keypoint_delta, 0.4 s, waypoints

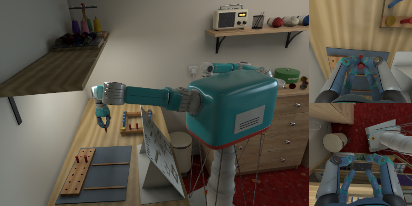R 329 645 1378, 0 100 -2, -55 -2 -83, 40, tips 0 -27 123, 27 0 123, 0 26 123, -26 0 123. L -321 652 1062, 0 100 0, 63 0 77, 6, tips 0 11 122, 9 0 122, 0 -9 122, -11 0 122. Base. Camera 792, -2 44 90, 100 5 0

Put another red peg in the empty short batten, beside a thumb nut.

R500500500503500504498500496t500500500i500500500m500500500r500500500 L580499629495501497504501507t500486491i479500486m500521486r521500486 B500500500
